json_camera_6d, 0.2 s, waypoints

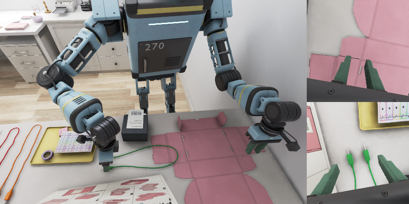R -194 233 642, -20 69 70, -20 -73 66, 82. L 406 197 633, -6 79 61, -99 1 -12, 30. Base. Camera 693, 1 -67 -74
{"right": {"position": [-0.194, 0.233, 0.642], "rotation": [-0.961, 0.008, -0.277, -0.196, -0.728, 0.657], "gripper": 0.082}, "left": {"position": [0.406, 0.197, 0.633], "rotation": [0.107, 0.609, -0.786, -0.992, 0.015, -0.124], "gripper": 0.030}, "base": [0.000, 0.000, 0.000]}

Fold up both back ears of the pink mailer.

{"right": {"position": [-0.200, 0.249, 0.659], "rotation": [-0.961, 0.019, -0.277, -0.204, -0.724, 0.659], "gripper": 0.082}, "left": {"position": [0.406, 0.196, 0.633], "rotation": [0.107, 0.609, -0.786, -0.992, 0.015, -0.124], "gripper": 0.030}, "base": [0.000, 0.000, 0.000]}
